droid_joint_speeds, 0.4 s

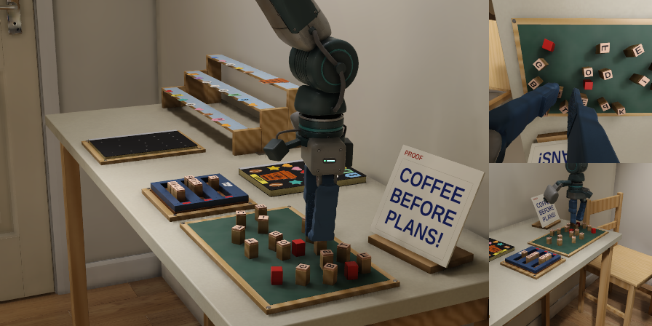R joints 18 55 89 1 36 17, 609 -189 54, 0 1 -100, 59 81 1, 21. Torso joints 266. Camera -233 -922 502, 66 69 -30, 73 -69 0

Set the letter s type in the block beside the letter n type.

[0.06, 0.05, -0.03, 0.02, -0.01, -0.20, 0.77, 0.000]
